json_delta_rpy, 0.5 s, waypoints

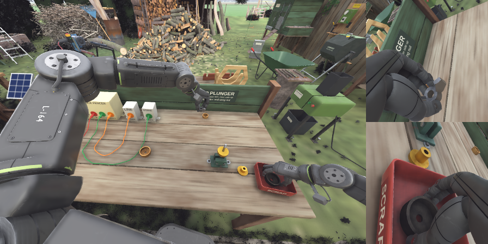R 429 -308 19, 0 0 -100, 51 86 0, 52, tips 13 6 105, 20 72 106, 5 71 105, -9 36 47, -18 36 42. L 590 51 212, 0 0 -100, -77 64 0, 14, tips 13 -24 104, 20 -51 105, 5 -50 105, -9 -36 47, -18 -35 43. Base. Camera 133 19 569, 69 18 -70, 25 -97 0

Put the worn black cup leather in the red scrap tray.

{"right": {"position": {"x": -0.1, "y": -0.1, "z": -0.2}, "rotation": {"roll": -0.1, "pitch": -0.1, "yaw": -0.6}, "grip": 0.74, "thumb": {"thumb_x": 0.0, "thumb_y": -4.0, "thumb_z": 0.0}, "index": {"index_x": 0.0, "index_y": 4.0, "index_z": 0.0}, "middle": {"middle_x": 0.0, "middle_y": 4.3, "middle_z": 0.0}, "ring": {"ring_x": 0.0, "ring_y": -1.0, "ring_z": 3.0}, "little": {"little_x": 0.5, "little_y": -1.5, "little_z": 2.5}}, "left": {"position": {"x": -0.2, "y": 0.6, "z": 0.0}, "grip": 0.00, "thumb": {"thumb_x": 0.9, "thumb_y": -9.6, "thumb_z": -2.2}, "index": {"index_x": -0.9, "index_y": 4.5, "index_z": -1.4}, "middle": {"middle_x": -0.2, "middle_y": 3.8, "middle_z": -1.3}, "ring": {"ring_x": -0.2, "ring_y": 0.7, "ring_z": 0.8}, "little": {"little_x": 0.1, "little_y": 1.0, "little_z": 0.6}}, "base": {"forward": 0.1, "left": 0.1, "turn_left": 0.0}}
